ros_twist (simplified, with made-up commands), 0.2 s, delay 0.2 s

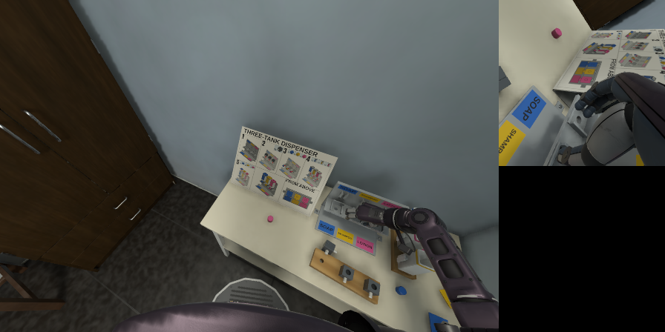R 413 -358 151, 22 -8 -97, 39 92 1, 46, tips 13 10 105, 20 69 105, 5 69 106, -8 34 56, -18 33 50. Base. Head 7 52. Camera 125 5 791, 61 7 -79, 12 -99 0

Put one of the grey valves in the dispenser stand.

twist: {linear: {x: -0.028, y: 0.022, z: -0.004}, angular: {x: 0.11, y: 0.21, z: -0.02}}
gripper: {position: 0.047}
thumb: {thumb_x: 0.000, thumb_y: 0.000, thumb_z: 0.000}
index: {index_x: 0.000, index_y: 0.000, index_z: 0.000}
middle: {middle_x: 0.000, middle_y: 0.000, middle_z: 0.000}
ring: {ring_x: 0.000, ring_y: 0.000, ring_z: 0.000}
little: {little_x: 0.000, little_y: 0.000, little_z: 0.000}
cmd_vel: {linear: {x: 0.000, y: 0.000}, angular: {z: 0.00}}
head: {pan: 0.00, tilt: 0.00}
